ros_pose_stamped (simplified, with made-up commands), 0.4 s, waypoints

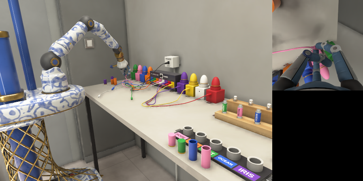R 652 260 66, 35 27 -90, 70 55 44, 17, tips 0 28 103, 7 -2 143, -13 2 145. Base. Camera -72 -1207 360, 47 84 -26, 86 -50 -7
pose: {position: {x: 0.6522, y: 0.2598, z: 0.0660}, orientation: {x: 0.426, y: 0.876, z: 0.205, w: 0.100}}
gripper: {position: 0.0165}
thumb: {thumb_x: 0.0000, thumb_y: 0.0281, thumb_z: 0.1028}
index: {index_x: 0.0070, index_y: -0.0018, index_z: 0.1426}
middle: {middle_x: -0.0133, middle_y: 0.0019, middle_z: 0.1447}
base: {forward: 0.0000, left: 0.0000, turn_left: 0.000}

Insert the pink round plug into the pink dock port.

pose: {position: {x: 0.6525, y: 0.2545, z: 0.0547}, orientation: {x: 0.564, y: 0.795, z: 0.181, w: 0.132}}
gripper: {position: 0.0137}
thumb: {thumb_x: 0.0000, thumb_y: 0.0286, thumb_z: 0.1022}
index: {index_x: -0.0124, index_y: -0.0032, index_z: 0.1309}
middle: {middle_x: 0.0029, middle_y: -0.0013, middle_z: 0.1364}
base: {forward: 0.0003, left: -0.0001, turn_left: -0.001}
